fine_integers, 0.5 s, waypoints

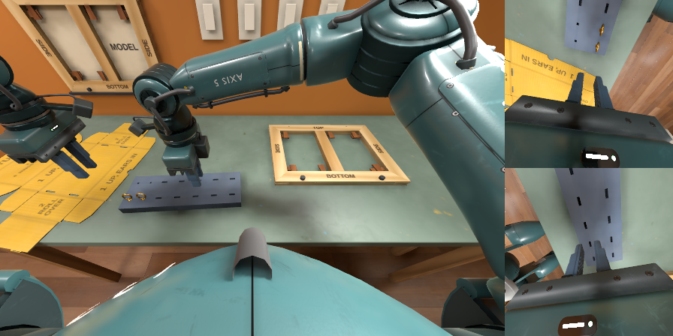R 371 135 902, 1 0 -100, 100 6 1, 20. L 366 377 940, 1 0 -100, -100 -5 -1, 20. Base. Head 0 47. Camera 109 0 1217, 68 0 -73, 0 -100 0
37103,13509,90215,21504,22751,152,2000,36568,37711,93957,-22757,21640,-131,2019,0,0,0,1,8219

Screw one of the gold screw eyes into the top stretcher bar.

37098,13487,90223,21506,22752,159,2000,36562,37688,93972,-22753,21638,-127,2019,-513,7685,2,-3,8211
